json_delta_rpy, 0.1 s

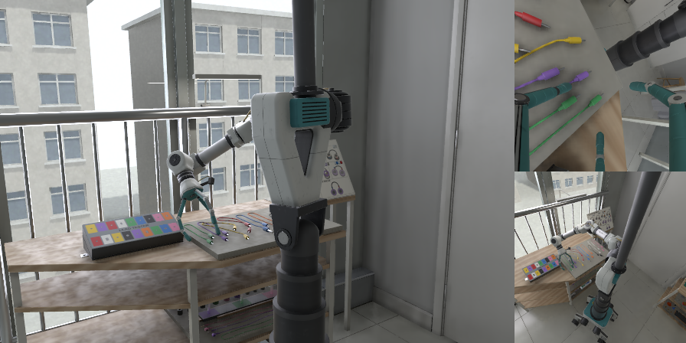R 452 -81 62, -67 17 -73, -15 93 35, 116, tips 0 -63 200, 57 32 200, -57 32 200. Base. Camera -628 870 533, 65 -74 -18, -75 -66 -1

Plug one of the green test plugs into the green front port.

{"arm": {"grip": 0.55, "thumb": {"thumb_x": 0.0, "thumb_y": 3.8, "thumb_z": 0.0}, "index": {"index_x": -3.3, "index_y": -1.2, "index_z": 0.0}, "middle": {"middle_x": 3.3, "middle_y": -1.2, "middle_z": 0.0}}}
